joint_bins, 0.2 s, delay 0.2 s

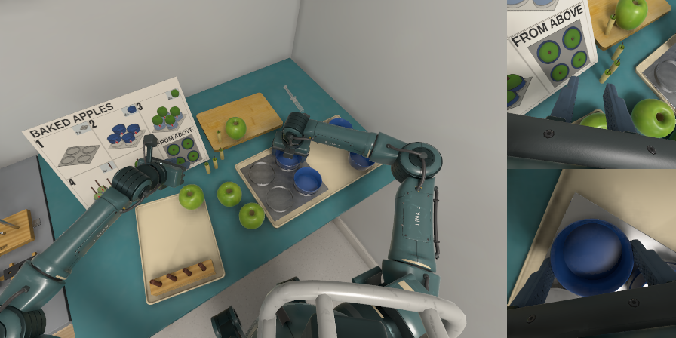R joints 108 40 -113 85 -86 78 82, 557 -264 40, 15 -12 -98, -64 -77 0, 93. L joints 109 41 -103 96 -88 44 17, 594 94 148, 54 -47 -70, -66 -75 0, 32. Torso joints 249. Base. Camera 161 54 774, 46 -21 -86, -39 -92 2

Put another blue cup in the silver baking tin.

128 128 128 128 128 128 128 254 128 128 128 128 128 128 128 75 128 128 128 128
